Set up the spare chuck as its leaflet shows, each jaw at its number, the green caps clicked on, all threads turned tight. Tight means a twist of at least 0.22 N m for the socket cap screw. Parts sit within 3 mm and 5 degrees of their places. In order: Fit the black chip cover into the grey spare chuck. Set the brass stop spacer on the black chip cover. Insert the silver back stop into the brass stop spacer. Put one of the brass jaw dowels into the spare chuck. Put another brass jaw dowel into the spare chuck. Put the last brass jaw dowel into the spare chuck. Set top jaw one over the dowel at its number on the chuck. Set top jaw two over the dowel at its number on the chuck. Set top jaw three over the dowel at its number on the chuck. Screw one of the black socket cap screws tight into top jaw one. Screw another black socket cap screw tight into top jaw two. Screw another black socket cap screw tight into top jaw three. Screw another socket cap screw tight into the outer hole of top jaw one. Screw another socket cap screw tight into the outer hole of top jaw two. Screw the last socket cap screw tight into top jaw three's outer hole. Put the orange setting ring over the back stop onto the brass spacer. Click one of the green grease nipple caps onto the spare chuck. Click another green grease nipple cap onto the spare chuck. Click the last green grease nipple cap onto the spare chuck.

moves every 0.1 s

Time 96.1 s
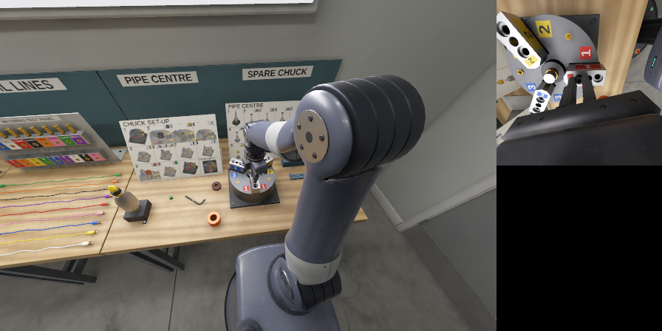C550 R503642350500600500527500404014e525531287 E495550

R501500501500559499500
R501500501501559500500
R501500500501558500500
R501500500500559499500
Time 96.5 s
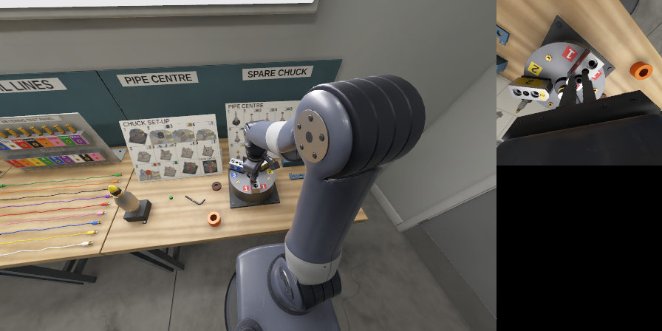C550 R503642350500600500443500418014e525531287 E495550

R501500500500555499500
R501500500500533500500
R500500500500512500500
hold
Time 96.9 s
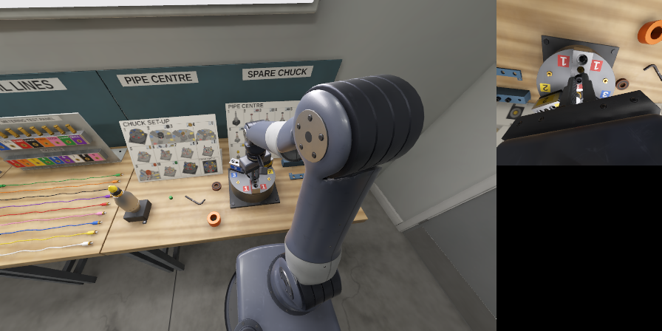C550 R503642350500600500415500448014e524531287 E495550

hold
R500500500500500500510
hold
hold
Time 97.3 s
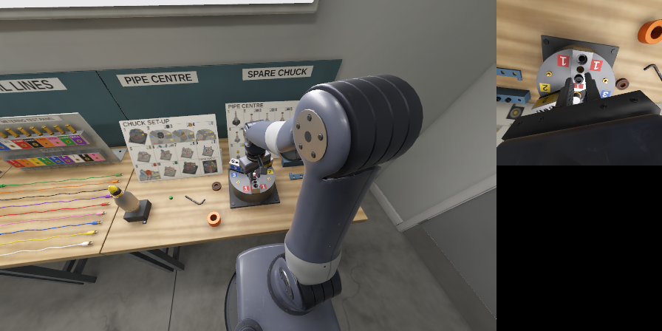C550 R503642350500600500415500448024e524531287 E495550

hold
R501499499501496500500
R501499499500476500500
R501499499500454500500
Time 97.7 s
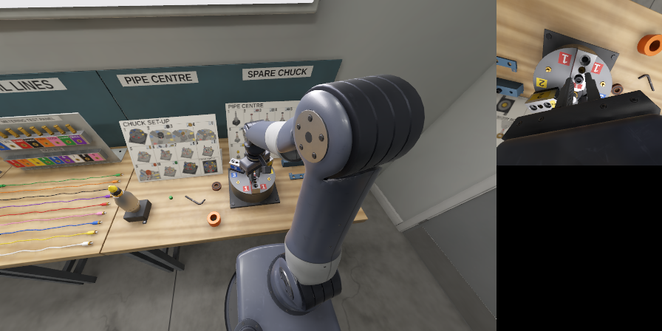C550 R503642350500600500430500428024e524531287 E495550

R501499500500444501500
R501499500500442501500
R501499500500441500500
R501500499500442500500
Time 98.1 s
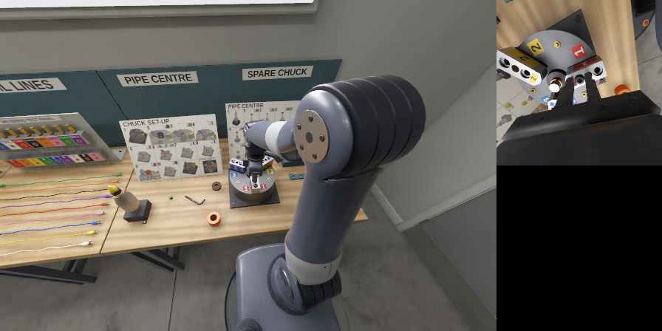C550 R503642350500600500509500400024e525531286 E495550

R500500499500441501500
R500500500500442501500
R501499500500441500500
R501499500500442500500
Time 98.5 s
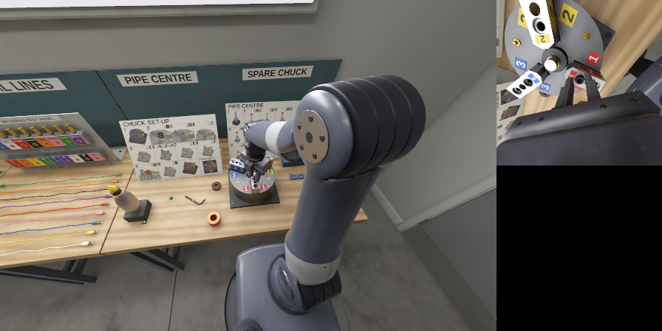C550 R503642350500600500583500444024e525531286 E495550

R501500499500442500500
R501500499500442500500
R500500500500442500500
R500499500500442500500
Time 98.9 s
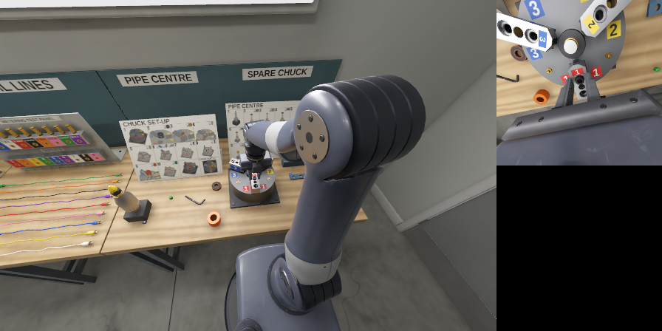C550 R503642350500600500597500526024e525531286 E495550

R501499500500441500500
R501500499500441500500
R501500499499443500500
R501499499499442500500
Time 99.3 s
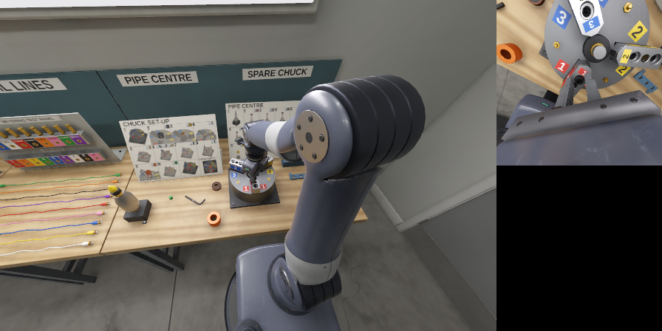C550 R503642350501600500542500591024e525531287 E495550

R501499500500442501500
R500500500500441501500
R500500500500443500500
R501500500500442500500
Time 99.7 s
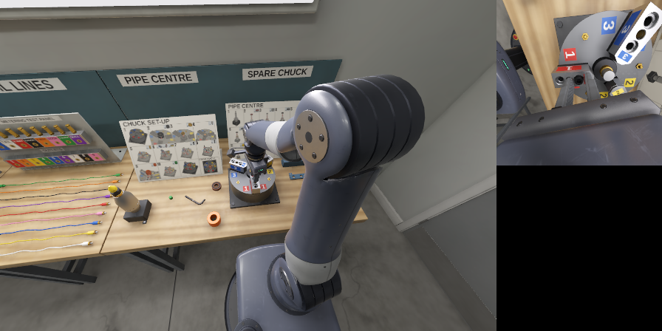C550 R503642350500600500457500590024e525531287 E495550

R501499499500441501500
R501499499500446501476
R501499500500465500500
R501500500
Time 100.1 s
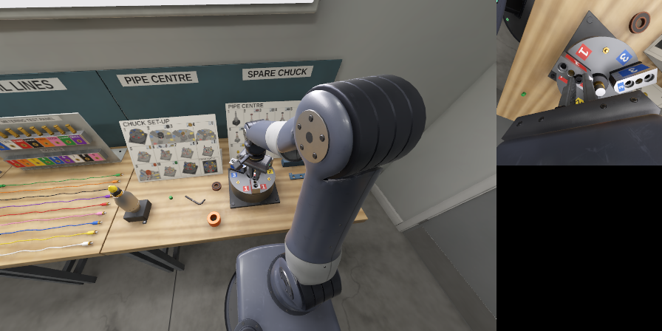C550 R503642350500600500412500547014e525531287 E495550

hold
hold
hold
R500500500500504500500
R500500500501524500500
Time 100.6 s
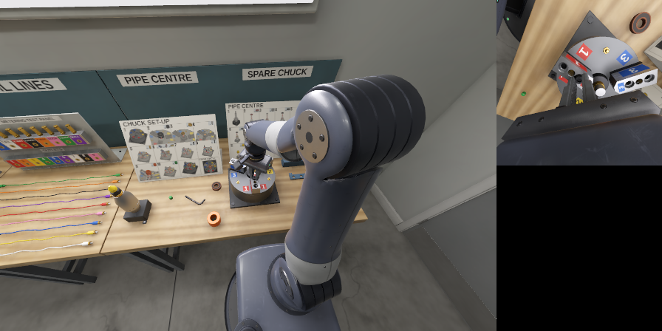C550 R503642350500600500413501549014e524531287 E495550

R500500500501546500500
R500500500500556500500
R500500500500558500500
R500500500500558500500
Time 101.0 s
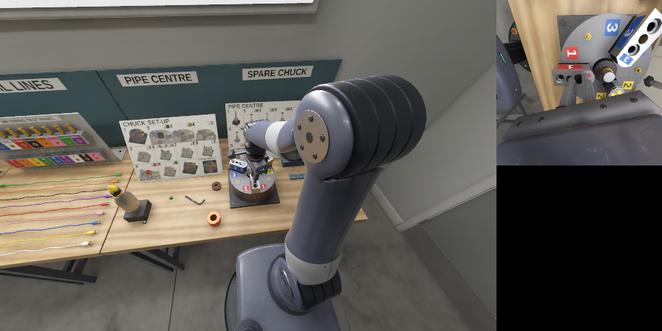C550 R503642350500600500471500596014e525531286 E495550

R500500500500559500500
R500500500500558500500
R500500500500558500500
R500500500500558500500
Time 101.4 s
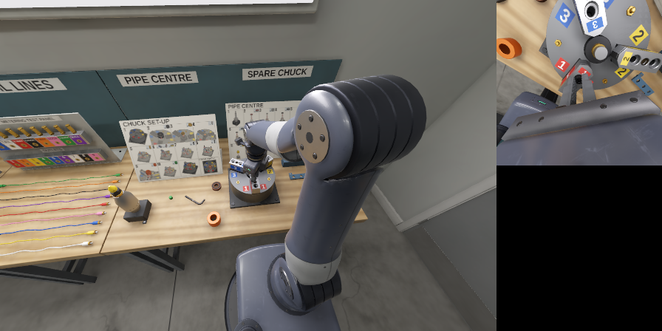C550 R503642350500600500555500584014e525531287 E495550

R500500500500558500500
R500500501500558500500
R500500501500559499500
R500500501500560499500
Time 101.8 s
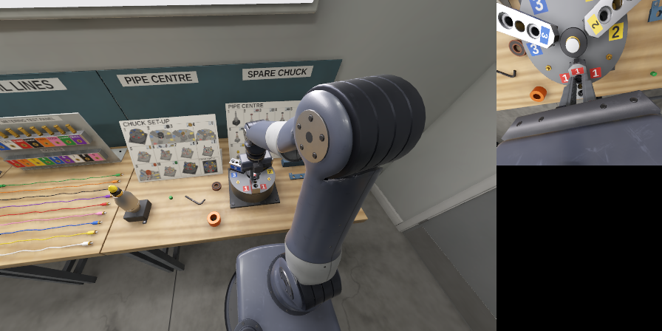C550 R503642350500600499599500512014e524531287 E495550

R500500501501559500500
R500500501501558500500
R500500501501559500500
R500500501501558500500
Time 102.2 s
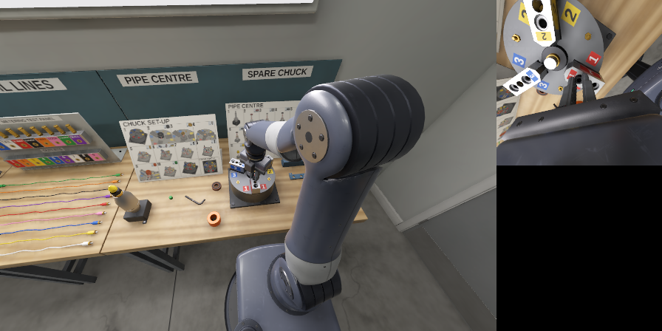C550 R503642350500600500572500431014e525531287 E495550

R500500500500557500500
R500500500500559500500
R501500500500559499500
R501500500500558499500
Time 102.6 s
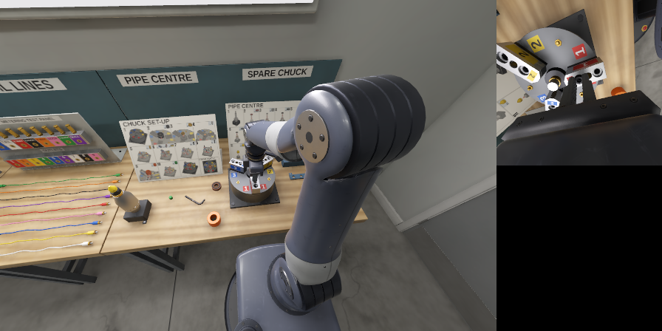C550 R503642350500600500495500400014e525531287 E495550

R501500500500559500500
R500500500501557500500
R500500500500555499500
R500500500500534500500
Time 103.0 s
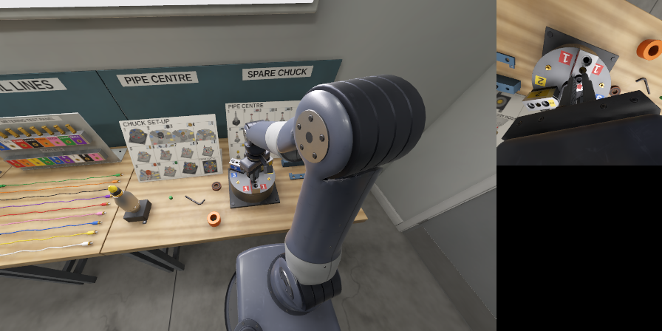C550 R503642350500600500421500438014e524531287 E495550

R500500500500513500500
hold
hold
R500500500500500500510
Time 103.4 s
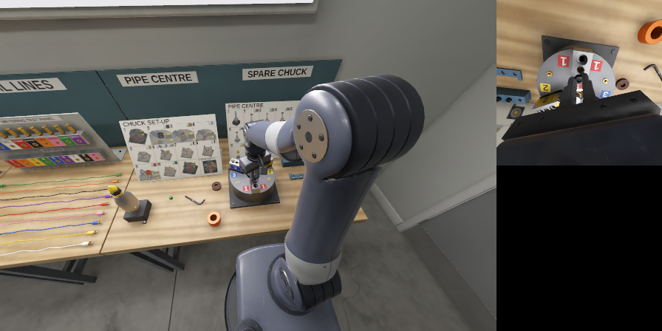C550 R503642350500600500415500448014e524531287 E495550

hold
hold
hold
R501499499500495500500
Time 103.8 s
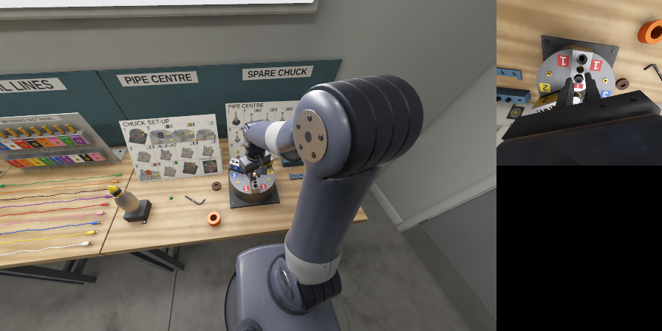C550 R503642350500600500415500448024e524531287 E495550

R501499499500475501500
R501499499500454501500
R501499500500444500500
R501500500500443500500
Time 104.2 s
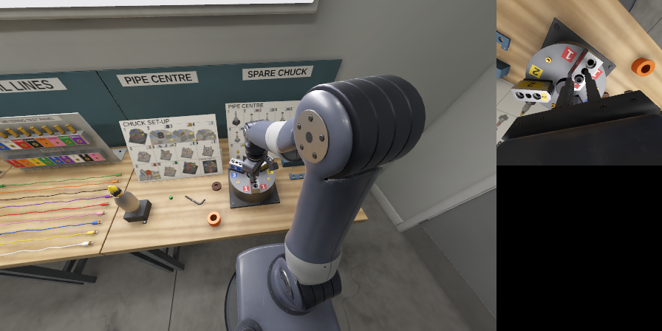C550 R503642350500600500457500410024e524531287 E495550

R501500500500442501500
R501500499500441501500
R501499499500443500500
R500499500500443500500
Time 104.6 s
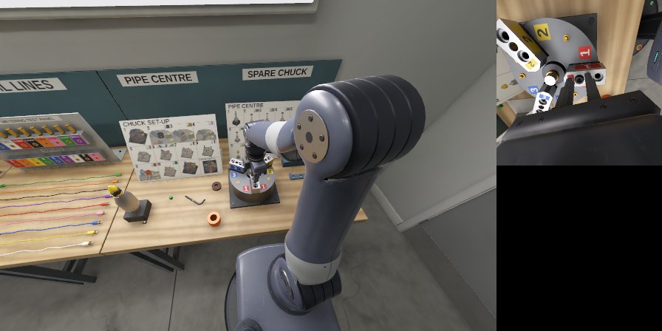C550 R503642350500600500541500409024e525531287 E495550

R500500500500442501500
R501500499500441501500
R501499499500442500500
R501499500500443500500
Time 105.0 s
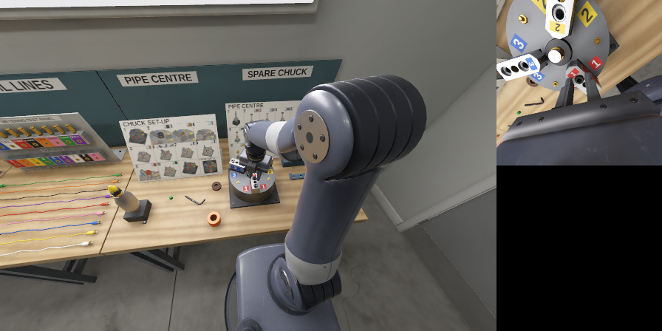C550 R503642350500600500596500473024e525531286 E495550

R500500500500441500500
R501500500500442500500
R501500499500442500500
R501500499500442501500
